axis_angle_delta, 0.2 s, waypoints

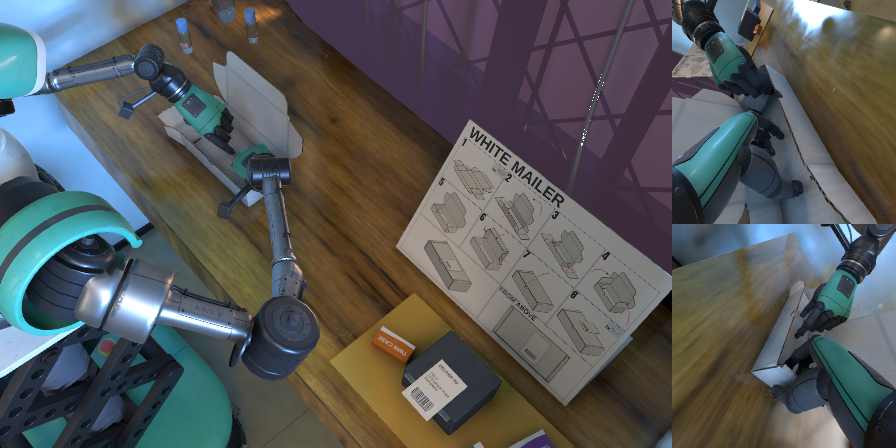R 471 -76 24, 29 -1 -96, 8 100 1, 7, tips 16 33 124, 16 60 125, 6 51 69, -10 43 56, -22 42 50. L 493 86 17, 34 -2 -94, 2 100 -2, 45, tips 14 -6 125, 15 -88 126, 6 -44 74, -10 -40 66, -21 -39 59. Base. Camera -26 -786 1185, 39 39 -84, 70 -71 0

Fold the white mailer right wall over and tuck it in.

right position: 0.2 -0.2 -1.5; rotation: 0.27 0.93 -0.25 0.5; gripper: 0.0; thumb: 0.4 1.3 -0.4; index: 0.1 -1.0 -0.3; middle: 0.0 -0.2 -0.1; ring: 0.0 0.0 0.1; little: 0.0 0.0 0.0
left position: -0.2 0.2 -1.9; rotation: 0.19 0.98 -0.01 1.5; gripper: 4.6; thumb: 1.1 0.2 0.0; index: 0.2 0.3 0.1; middle: 0.0 0.0 0.0; ring: -0.1 0.1 0.1; little: 0.0 0.0 -0.1
base: 0.0 0.0 0.0
